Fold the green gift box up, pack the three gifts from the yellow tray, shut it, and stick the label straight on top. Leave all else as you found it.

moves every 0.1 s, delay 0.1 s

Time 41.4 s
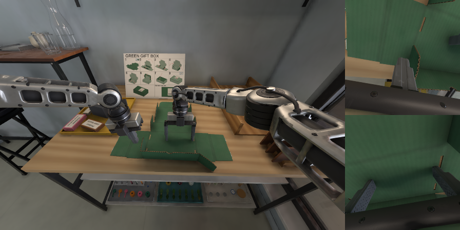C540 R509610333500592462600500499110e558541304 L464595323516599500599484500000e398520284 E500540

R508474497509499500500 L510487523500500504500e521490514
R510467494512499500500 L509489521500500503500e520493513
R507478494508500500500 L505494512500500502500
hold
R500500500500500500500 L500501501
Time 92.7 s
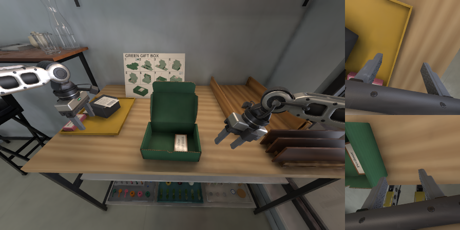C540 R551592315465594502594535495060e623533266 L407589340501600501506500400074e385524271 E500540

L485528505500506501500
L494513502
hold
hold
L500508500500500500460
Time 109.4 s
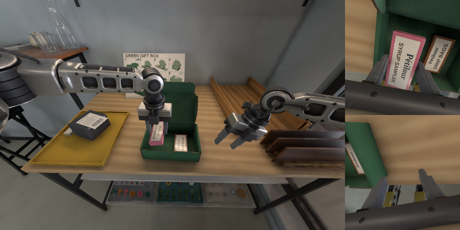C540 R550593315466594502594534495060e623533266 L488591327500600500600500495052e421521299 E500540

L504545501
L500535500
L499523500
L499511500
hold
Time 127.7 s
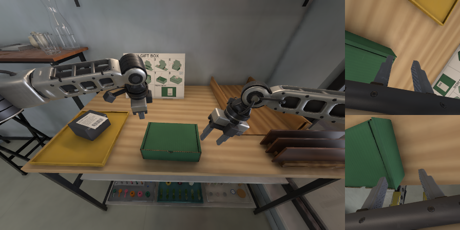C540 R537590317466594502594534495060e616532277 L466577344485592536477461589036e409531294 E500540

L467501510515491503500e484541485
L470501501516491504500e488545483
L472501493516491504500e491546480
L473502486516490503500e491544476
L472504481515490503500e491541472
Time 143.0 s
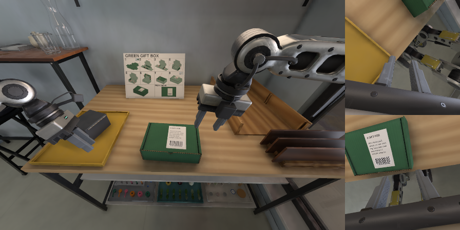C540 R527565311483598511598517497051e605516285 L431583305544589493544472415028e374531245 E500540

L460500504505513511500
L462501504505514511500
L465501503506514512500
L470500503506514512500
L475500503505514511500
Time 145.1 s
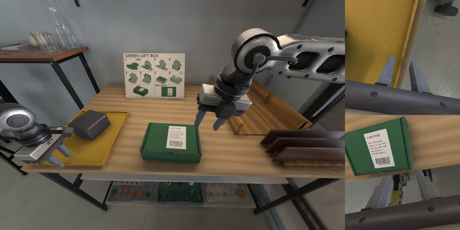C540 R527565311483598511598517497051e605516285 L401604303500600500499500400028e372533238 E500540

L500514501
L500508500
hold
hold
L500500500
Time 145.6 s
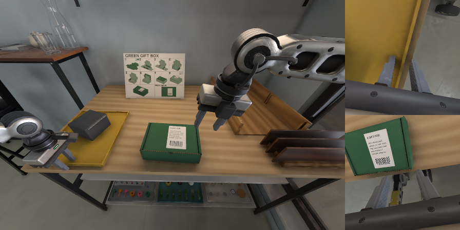C540 R527565311483598511598517497051e605516285 L401609303500600500498500400028e373534239 E500540

L500500500500500500472
hold
hold
hold
L500500501
L500500507
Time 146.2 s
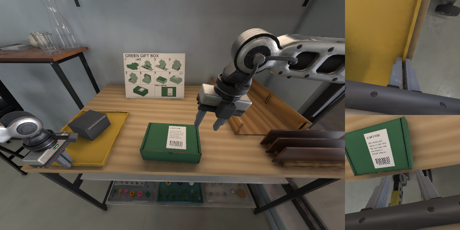C540 R527565311483598511598517497051e605516285 L401609303500600500499500400005e373534239 E500540

L500500515
L501500528
L500500540
L501500543
L501500544
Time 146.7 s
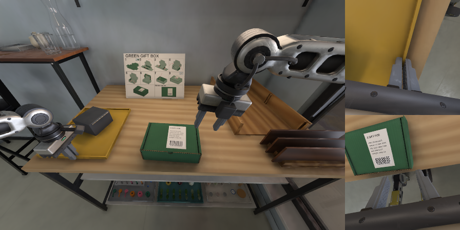C540 R527565312483598511598517497051e605516285 L400609313501600498499498400005e374535248 E500540

L501500545
L502500545e515501534
R500501501 L502500543e516499532
L501500540
L501500533
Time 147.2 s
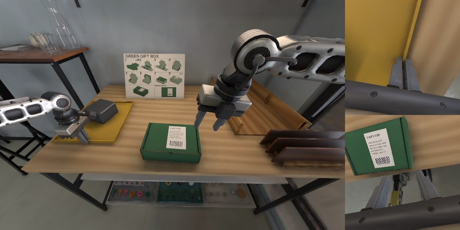C540 R527565312483598511598517497051e605516285 L401609332501600498499498400005e381536265 E500540

L501500527
L501500518
hold
hold
L500501501500500500500
hold
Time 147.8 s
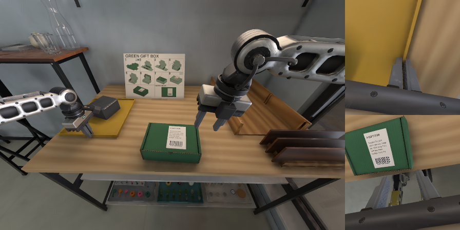C540 R527565312483598511598517497051e605516285 L401609340501600498499498400005e386537272 E500540

hold
hold
L500500500
hold
hold
hold
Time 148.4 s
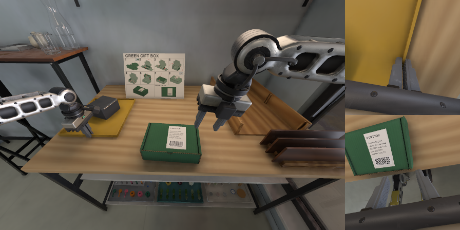C540 R527565311483598511598517497051e606516285 L401609339501600499499499400005e385537271 E500540

L500500500500500500523
hold
hold
hold
hold
L500492502501501500500
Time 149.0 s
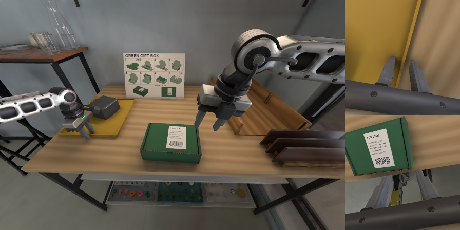C540 R527565311483598511598517497051e606516285 L401609339501600499499499400028e385537271 E500540

L500478505
L500466499501500500500
L500461486
L499462473
L499467463
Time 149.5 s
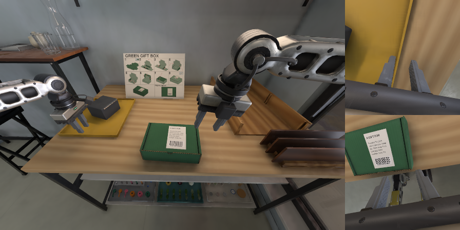C540 R527565311483598511598517497051e606516285 L401594336501600500498500400028e383533268 E500540

L499473457
L499477454
L499485465
L500494484
hold
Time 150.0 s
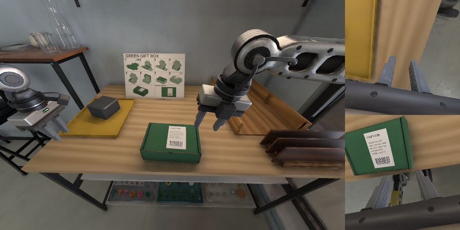C540 R527565311483598511598517497051e606516285 L400582316500600501498501400028e374531249 E500540

hold
hold
hold
hold
hold
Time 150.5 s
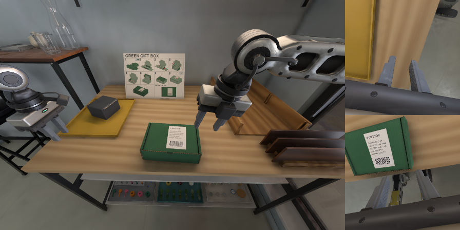C540 R527565311483598511598517497051e606516285 L400582316501600500498500400028e374531248 E500540

hold
hold
hold
hold
hold
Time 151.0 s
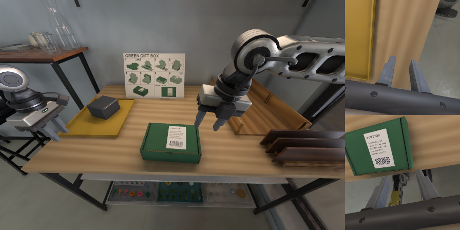C540 R527565311483598511598517497051e606516285 L400582316501600500498500400028e374531248 E500540

done
